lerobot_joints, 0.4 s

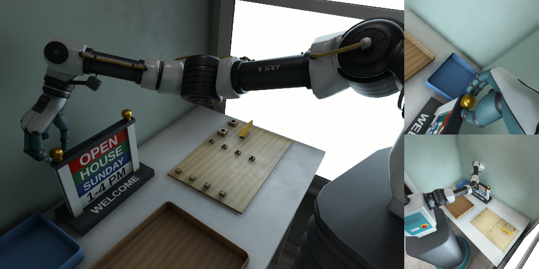R joints 34 60 58 77 -81 -51, 449 -631 258, 0 1 -100, 92 40 0, 34, tips 14 22 125, 23 71 125, 6 71 125, -10 40 66, -22 39 59. Torso joints 456. Base. Camera 478 -2 698, -49 -65 -58, -81 58 3
{"j1.pos": 33.8, "j2.pos": 60.2, "j3.pos": 57.8, "j4.pos": 76.9, "j5.pos": -81.0, "j6.pos": -50.6, "grip.pos": 35, "thumb_x.pos": 14.4, "thumb_y.pos": 22.1, "thumb_z.pos": 124.5, "index_x.pos": 23.4, "index_y.pos": 70.7, "index_z.pos": 125.1, "middle_x.pos": 5.9, "middle_y.pos": 70.9, "middle_z.pos": 125.1, "ring_x.pos": -9.9, "ring_y.pos": 40.3, "ring_z.pos": 65.8, "little_x.pos": -21.5, "little_y.pos": 39.1, "little_z.pos": 59.4, "t1.pos": 456.3, "forward.pos": 0.0, "left.pos": 0.0, "turn_left.pos": 0.0}

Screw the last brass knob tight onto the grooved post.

{"j1.pos": 32.4, "j2.pos": 60.8, "j3.pos": 59.0, "j4.pos": 77.2, "j5.pos": -79.8, "j6.pos": -48.4, "grip.pos": 31, "thumb_x.pos": 15.4, "thumb_y.pos": 26.1, "thumb_z.pos": 124.5, "index_x.pos": 23.4, "index_y.pos": 67.7, "index_z.pos": 125.1, "middle_x.pos": 5.9, "middle_y.pos": 67.9, "middle_z.pos": 125.1, "ring_x.pos": -9.9, "ring_y.pos": 40.5, "ring_z.pos": 65.8, "little_x.pos": -21.3, "little_y.pos": 39.0, "little_z.pos": 59.4, "t1.pos": 456.3, "forward.pos": 0.0, "left.pos": 0.1, "turn_left.pos": 0.0}
